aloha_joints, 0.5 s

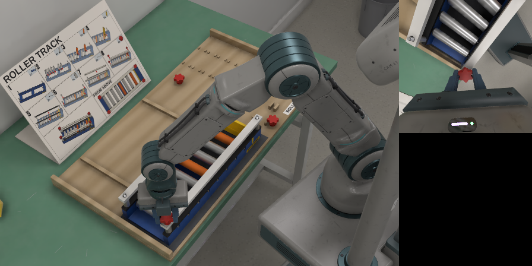R joints -66 27 -11 113 8 40 90, 311 386 942, 0 0 -100, -63 -77 0, 31. Torso joints 538. Base. Camera -303 790 2088, 50 -42 -76, -68 -73 -4
[-1.154, 0.480, -0.196, 1.972, 0.137, 0.701, 1.563, 0.29, 0.538, 0.000, 0.000, 0.000]

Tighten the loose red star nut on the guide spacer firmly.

[-1.396, 0.522, -0.500, 1.969, 0.360, 0.740, 2.524, 0.01, 0.537, 0.000, 0.000, 0.000]
